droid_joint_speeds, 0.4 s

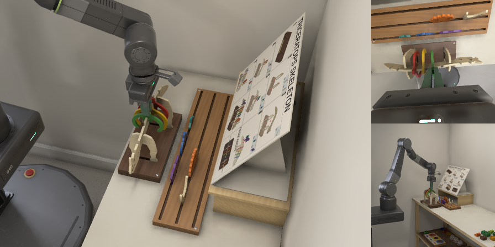R joints -23 33 87 0 60 19, 526 133 181, 0 1 -100, 7 -100 -1, 5. Torso joints 419. Camera 880 -601 1072, -20 62 -76, 95 32 0

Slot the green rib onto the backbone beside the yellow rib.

[0.00, 0.02, 0.02, 0.00, -0.05, 0.00, 1.00, 0.000]
